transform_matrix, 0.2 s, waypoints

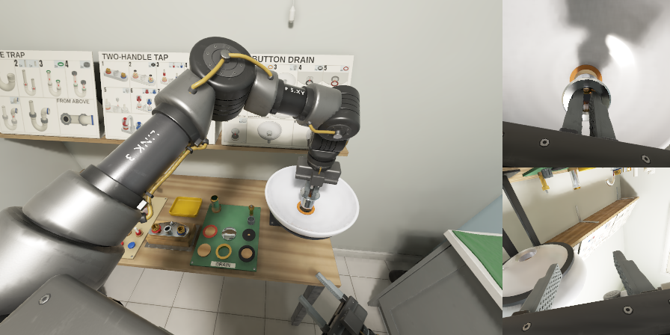R 353 -57 910, 44 89 16, -90 44 0, 70. L 565 3 1042, 3 1 -100, 13 -99 0, 10. Base. Head 21 40. Camera 130 30 1473, 72 28 -64, 36 -93 0
right matrix: 0.068 -0.897 0.438 0.353 0.140 0.443 0.886 -0.057 -0.988 0.001 0.156 0.910; gripper: 0.070
left matrix: 0.991 0.127 0.030 0.565 0.127 -0.992 0.005 0.003 0.031 -0.001 -1.000 1.042; gripper: 0.010
base: 0.000 0.000 0.000
head: 0.370 0.691

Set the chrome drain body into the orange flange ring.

right matrix: 0.069 -0.897 0.437 0.353 0.140 0.443 0.886 -0.056 -0.988 0.000 0.156 0.910
left matrix: 0.991 0.128 0.035 0.565 0.128 -0.992 0.003 0.003 0.035 0.001 -0.999 1.042; gripper: 0.017
head: 0.369 0.691
